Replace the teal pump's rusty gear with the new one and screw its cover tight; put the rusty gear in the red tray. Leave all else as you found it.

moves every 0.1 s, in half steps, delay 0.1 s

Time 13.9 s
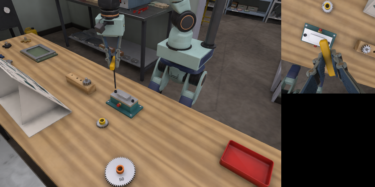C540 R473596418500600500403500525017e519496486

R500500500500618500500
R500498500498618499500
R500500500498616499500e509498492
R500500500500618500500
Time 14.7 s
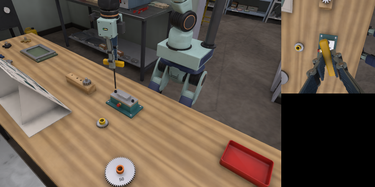C540 R473596418500600500545500589017e525495481

R500500500500612500500
R500500500500580500500
R500500500500546500500
R500500500500520500500
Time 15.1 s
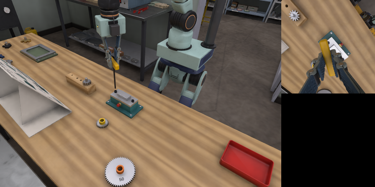C540 R473596418500600500591500542017e527495479

hold
hold
hold
hold
R502512501
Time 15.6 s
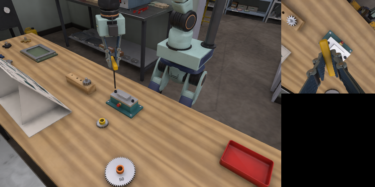C540 R473596418500600500594500534017e527495479

R502524501500498500500e489504501
R500526500
R500518500500494500500
R500510500500472500500
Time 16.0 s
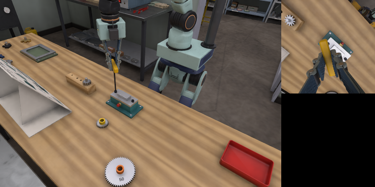C540 R473600418500600500594500535017e525495479

R500504500500444500500
R500502500498416499500
R500502500500392500500
R501502498500384500500
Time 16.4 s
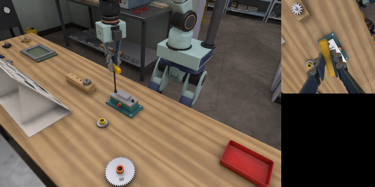C540 R473601418500600500566500576017e524496480

R500502497500382500500
R500502497500382500500e479506514
R501502498500380500500
R501502498498382499500
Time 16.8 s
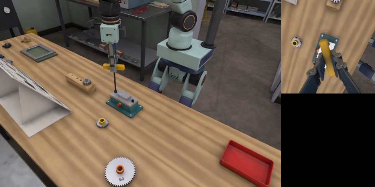C540 R473601418499600500481500598017e520496483

R501502498498384499500
R501502498500382500500
R501502498500382500500
R501502498498384499500e472508519
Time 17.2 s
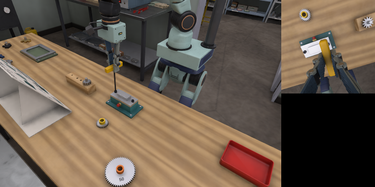C540 R473601418499600500412499547017e517497486

R501502498500384497500
R501502498498382499500
R503502500498382499500
R503502500498380499500e470514522
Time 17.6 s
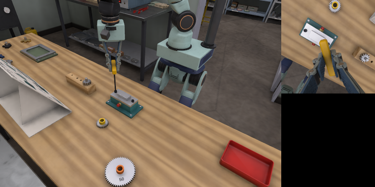C540 R473601418500600500404500472017e513499489

R503502500498380499500
R502502501498384499500
R502502501498382499500e462522526
R500502500501382498500
